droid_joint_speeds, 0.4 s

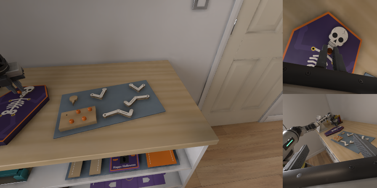R joints 34 48 8 102 -45 88 -35, 385 -233 313, 3 100 -7, 99 -4 -11, 110. L joints 41 70 -24 70 -121 85 32, 461 623 58, 24 24 -94, 70 -71 0, 13. Torso joints 378. Camera 124 18 403, 76 17 -63, 21 -98 0

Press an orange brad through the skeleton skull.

[0.00, 0.00, 0.00, 0.00, 0.00, 0.00, 0.00, 0.00, -0.04, 0.00, 0.00, -0.01, 0.01, -0.05, 0.01, 1.00, 0.000]
